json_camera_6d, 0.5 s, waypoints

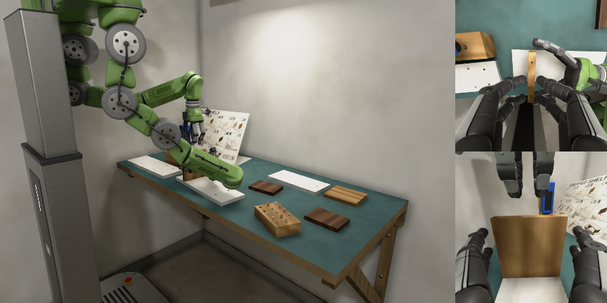R -138 41 1292, -62 -23 75, 78 -17 60, 126, tips 19 -78 145, 18 77 145, -18 77 145, -18 -78 144. L -148 -44 1276, 0 96 28, 63 22 -75, 15, tips 18 16 146, 18 -16 146, -18 -16 146, -18 16 146. Base. Camera 503, 0 -96 -28
{"right": {"position": [-0.138, 0.041, 1.292], "rotation": [0.007, -0.959, -0.282, 0.782, -0.171, 0.599], "gripper": 0.126, "thumb": [0.019, -0.078, 0.145], "index": [0.018, 0.077, 0.145], "middle": [-0.018, 0.077, 0.145], "ring": [-0.018, -0.078, 0.144]}, "left": {"position": [-0.148, -0.044, 1.276], "rotation": [0.777, -0.172, 0.606, 0.630, 0.216, -0.746], "gripper": 0.015, "thumb": [0.018, 0.016, 0.146], "index": [0.018, -0.016, 0.146], "middle": [-0.018, -0.016, 0.146], "ring": [-0.018, 0.016, 0.146]}, "base": [0.000, 0.000, 0.000]}

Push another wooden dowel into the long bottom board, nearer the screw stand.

{"right": {"position": [-0.020, 0.056, 1.279], "rotation": [-0.346, -0.924, 0.160, 0.759, -0.176, 0.627], "gripper": 0.126, "thumb": [0.019, -0.079, 0.144], "index": [0.018, 0.079, 0.144], "middle": [-0.018, 0.079, 0.144], "ring": [-0.018, -0.079, 0.144]}, "left": {"position": [-0.147, -0.044, 1.276], "rotation": [0.777, -0.171, 0.606, 0.630, 0.217, -0.746], "gripper": 0.015, "thumb": [0.018, 0.016, 0.146], "index": [0.018, -0.016, 0.146], "middle": [-0.018, -0.016, 0.146], "ring": [-0.018, 0.016, 0.146]}, "base": [0.000, 0.000, 0.000]}
